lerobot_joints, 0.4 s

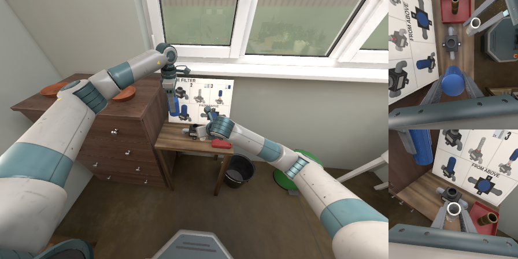R joints 53 22 -63 119 -154 88 52, 644 3 109, 64 27 -72, 39 -92 0, 32. L joints 87 25 -74 74 -97 103 142, 721 165 207, 0 -1 -100, -100 -6 0, 55. Torso joints 612. Camera 138 7 620, 71 5 -71, 8 -100 0
{"right_j1.pos": 53.2, "right_j2.pos": 22.1, "right_j3.pos": -63.2, "right_j4.pos": 118.6, "right_j5.pos": -153.6, "right_j6.pos": 88.4, "right_j7.pos": 52.0, "right_grip.pos": 25, "left_j1.pos": 87.1, "left_j2.pos": 24.7, "left_j3.pos": -74.3, "left_j4.pos": 74.3, "left_j5.pos": -96.7, "left_j6.pos": 102.7, "left_j7.pos": 142.1, "left_grip.pos": 43, "t1.pos": 612.3}

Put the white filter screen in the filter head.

{"right_j1.pos": 54.1, "right_j2.pos": 21.8, "right_j3.pos": -63.0, "right_j4.pos": 118.5, "right_j5.pos": -152.9, "right_j6.pos": 89.0, "right_j7.pos": 52.1, "right_grip.pos": 0, "left_j1.pos": 87.1, "left_j2.pos": 24.8, "left_j3.pos": -74.3, "left_j4.pos": 74.3, "left_j5.pos": -96.7, "left_j6.pos": 102.7, "left_j7.pos": 142.1, "left_grip.pos": 36, "t1.pos": 612.5}
